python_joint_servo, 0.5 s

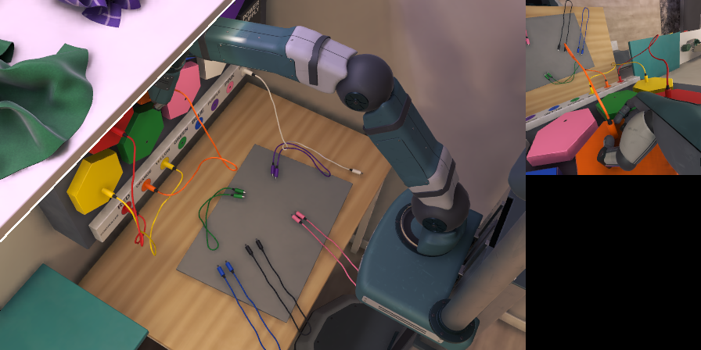R joints -8 32 67 57 -106, 717 56 579, 56 -51 -66, -6 77 -64, 15, tips 18 26 106, 17 68 107, 6 43 73. Torso joints 836. Base. Camera 95 681 1493, 27 -48 -83, -86 -51 1
arm.servo_j([-0.140, 0.554, 1.161, 0.999, -1.850])
arm.gripper.move(0.015)
arm.move_thumb(0.018, 0.026, 0.106)
arm.move_index(0.017, 0.068, 0.107)
arm.move_middle(0.006, 0.043, 0.073)
torso.move(0.836)
base.move(0.000, 0.000, 0.000)

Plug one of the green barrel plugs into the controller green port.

arm.servo_j([-0.161, 0.389, 1.389, 0.935, -1.848])
arm.gripper.move(0.035)
arm.move_thumb(0.015, 0.012, 0.111)
arm.move_index(0.015, 0.081, 0.112)
arm.move_middle(0.006, 0.043, 0.074)
